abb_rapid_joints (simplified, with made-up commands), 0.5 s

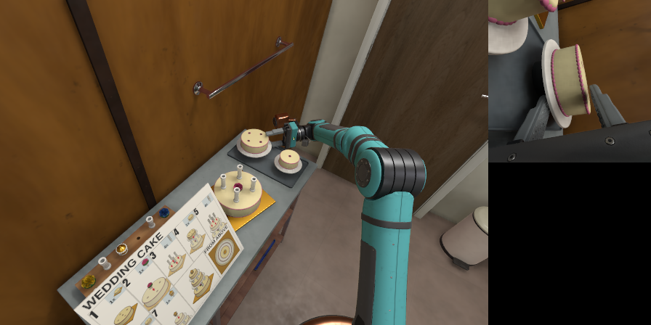R joints 56 39 84 78 98 -35, 707 -582 58, 68 73 -11, 7 8 99, 56. Camera 372 174 763, 35 -59 -72, -83 -56 6
MoveAbsJ [56.4,38.5,84.4,77.6,97.7,-34.9], v10, fine, tool0;
g_MoveTo 55.8;

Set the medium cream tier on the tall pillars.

MoveAbsJ [56.0,38.3,84.8,77.8,97.4,-34.9], v20, fine, tool0;
g_MoveTo 39.8;
